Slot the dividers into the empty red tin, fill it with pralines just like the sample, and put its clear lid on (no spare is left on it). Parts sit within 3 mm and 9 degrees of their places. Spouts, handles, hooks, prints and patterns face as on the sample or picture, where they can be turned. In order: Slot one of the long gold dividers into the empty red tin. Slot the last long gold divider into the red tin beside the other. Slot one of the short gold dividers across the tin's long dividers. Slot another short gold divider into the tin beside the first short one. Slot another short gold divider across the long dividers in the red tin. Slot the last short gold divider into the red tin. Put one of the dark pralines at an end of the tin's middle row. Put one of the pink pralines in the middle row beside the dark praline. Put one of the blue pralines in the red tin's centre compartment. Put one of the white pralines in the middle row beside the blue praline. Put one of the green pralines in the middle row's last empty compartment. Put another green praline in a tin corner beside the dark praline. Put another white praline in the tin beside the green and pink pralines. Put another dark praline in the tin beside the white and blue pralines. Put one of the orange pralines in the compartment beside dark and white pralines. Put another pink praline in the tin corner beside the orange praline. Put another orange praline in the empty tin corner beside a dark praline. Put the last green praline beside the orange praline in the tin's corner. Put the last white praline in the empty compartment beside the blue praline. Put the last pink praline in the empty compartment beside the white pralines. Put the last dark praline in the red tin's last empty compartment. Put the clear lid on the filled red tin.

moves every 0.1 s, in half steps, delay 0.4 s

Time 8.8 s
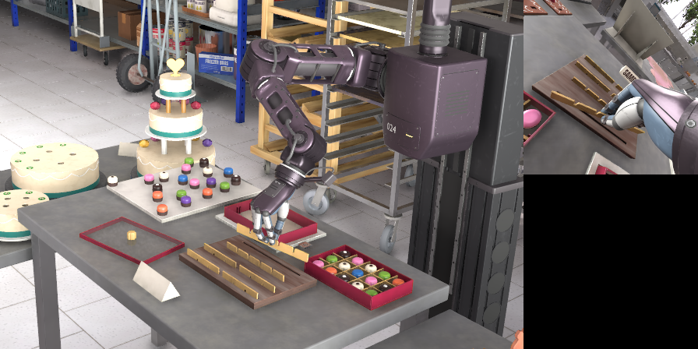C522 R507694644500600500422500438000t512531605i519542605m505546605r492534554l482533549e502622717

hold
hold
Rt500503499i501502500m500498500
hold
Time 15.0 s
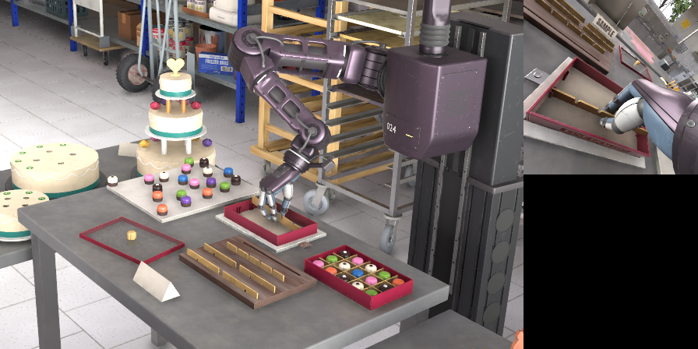C522 R511704691499600497410498456007t512527605i519543606m506549605r492534554l482533549e494623745

R506486498518470509500
R506488500514476507500
R504494498508486504500
R502498500
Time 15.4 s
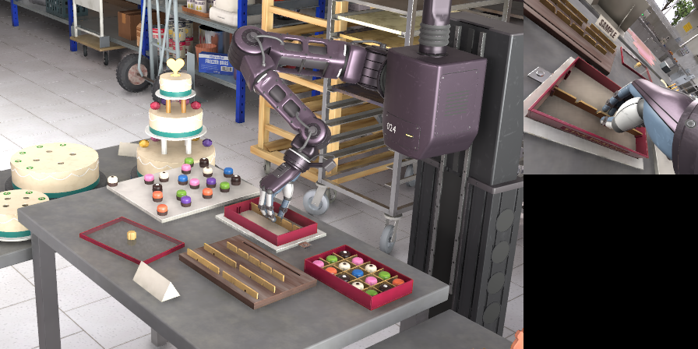C522 R511703691497600501414498449007t512529605i519550606m506549605r492534555l482533550e495621743

hold
Rt500505500i500495500m500495500
hold
Rt500505500i500495500
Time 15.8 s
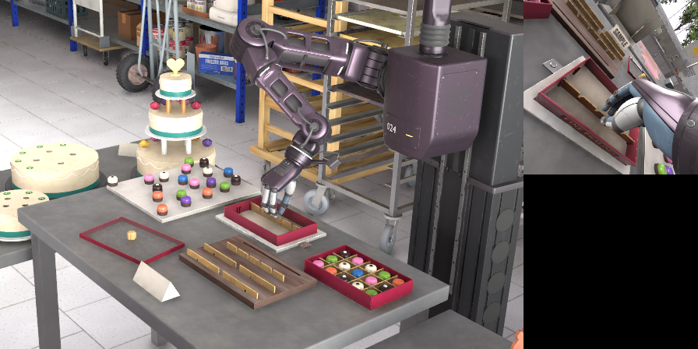C522 R512702691493599509422500438007t512529605i520549605m506549605r492534555l482533550e496618742

Rm500499500
R500500500494500496500t501506498i499497499m499497499r500500499l500500499
R498502502485500487500t501506498i499497499r500500497l500500498
R498506504483500485500t501506498i499497499e495512550
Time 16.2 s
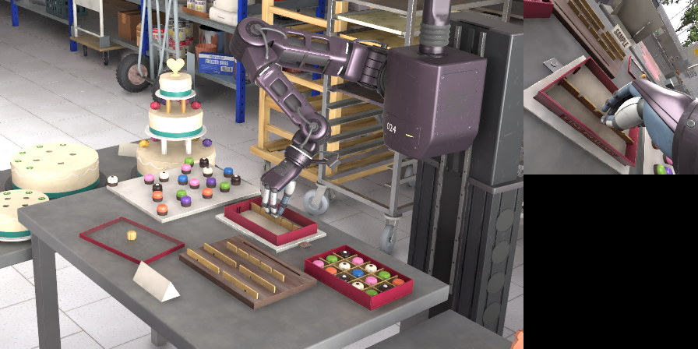C522 R512702692493599509422500438000t512533605i520545606m506545605r492534555l482533550e496617742

R500506504l501500498
R502508500m500498499r500500498l501500498
R502510498r500500498
R502512500
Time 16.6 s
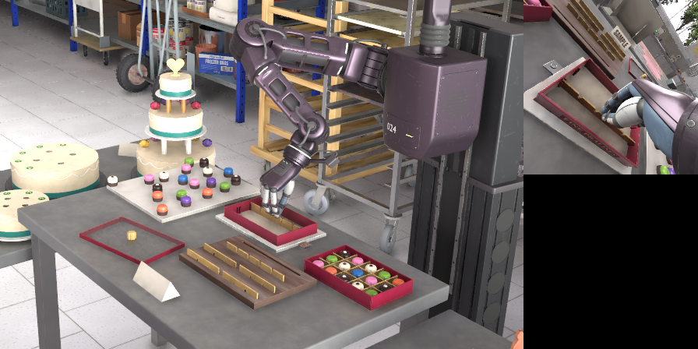C522 R511702692498600503422500438000t513536604i520544605m505544605r492534554l482533549e495619749

R502514500r500501498l500501499
R502516500
hold
hold
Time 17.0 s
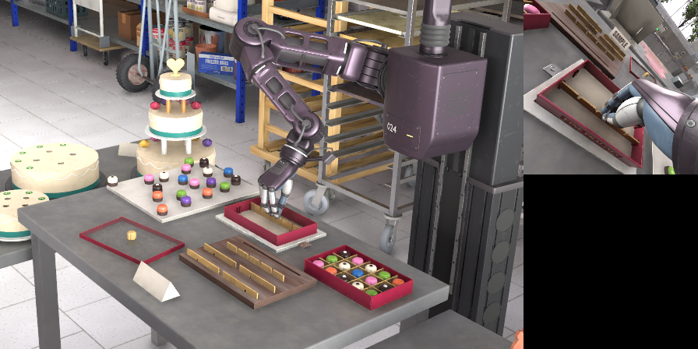C522 R511702692500600500422500438000t512536604i520543605m505543604r492534551l483533547e495619750

hold
hold
hold
R502506500
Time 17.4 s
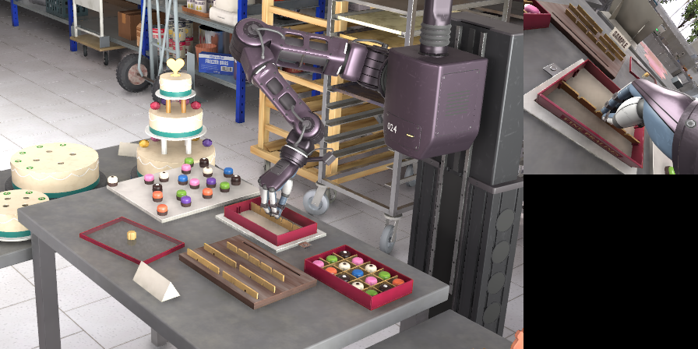C522 R511702692500600500422500438000t512535604i520543605m505543604r492534550l482534546e495620750

R502494500t501504499l500500499
R502478500t500501500i500499500m500499500l500500499
R502462498t500498500i500501500m500501499l500500501
R502458494t500491500i501509500m500508500r500500502e510460503
R499464484t500491500i501509500m500509500
R494474460i500508500m500507501l500500501
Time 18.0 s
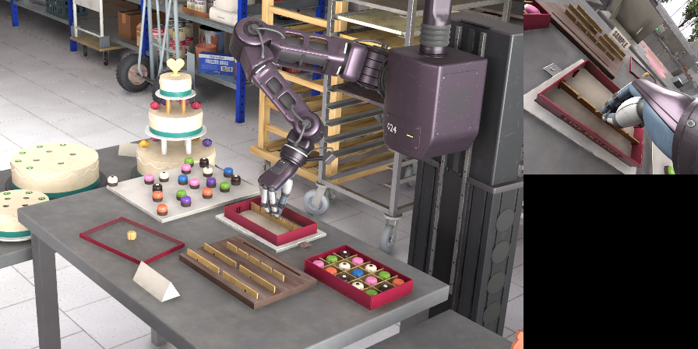C522 R511701692500600500422500438000t513536604i520543605m505543605r492534550l482534545e495618750

R487484437r500500502l500500501e502498464
R482492413m500501501l500500501e499514448
R479498399l500500501e503518434
R479498393r500500502l500500501e510510423
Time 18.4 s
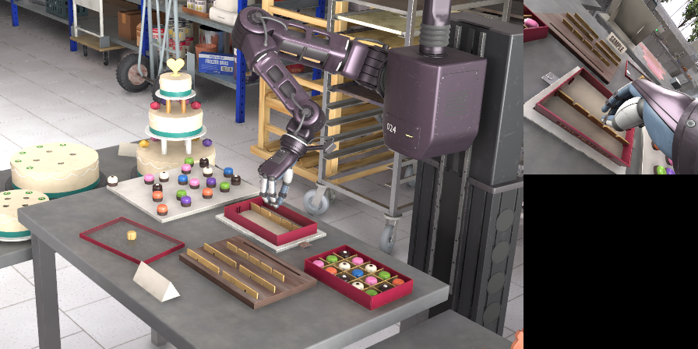C522 R511694690500600500422500438009t512529604i521551605m505550604r492534551l482534546e497611749

R478500391l500500501e516506421
R479500395l500500501e520508423
R479500399r500500501l500500501e520516429
R481498409l501499502e513534443
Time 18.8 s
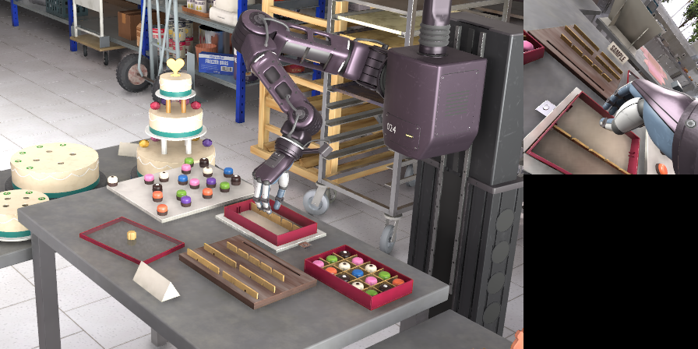C522 R506693670500600501422501438013t512526604i520553605m505552605r492534553l482534548e498614736

R484500421e512538451
R487506435
R489510446
R494516464
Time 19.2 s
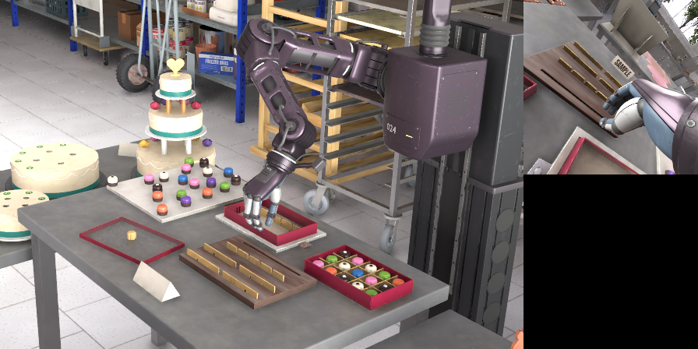C522 R502693652501600501422501438013t512526604i520553605m505552605r492534555l482534549e501617722

R497520480e503528486
R500516492e498524498
Re498514500
hold
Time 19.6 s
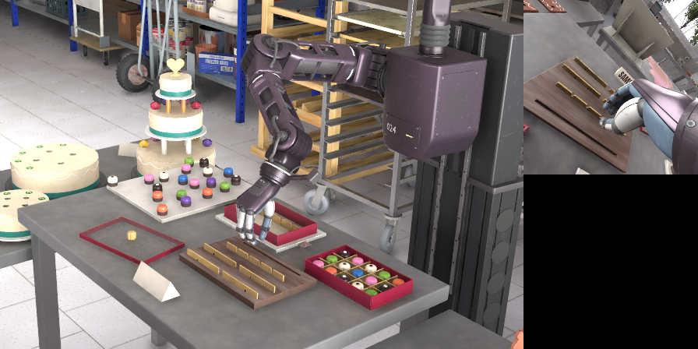C522 R499694639500600501422501438013t512526604i520553605m505552605r492534555l482533550e504623714

hold
hold
hold
hold
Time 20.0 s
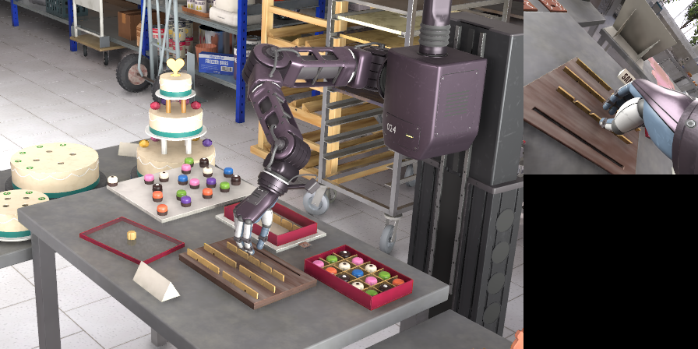C522 R499697638500600501422501438013t512526604i520553605m505552605r492534555l482533550e504626714

hold
hold
hold
hold
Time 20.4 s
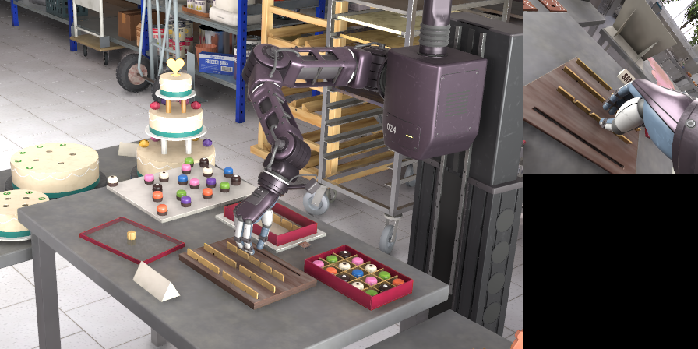C522 R499697638500600500422500438013t512526604i520553605m505552605r492534555l482533550e504626714

R504508500
R504518500498500500500
R504526500
R502524500
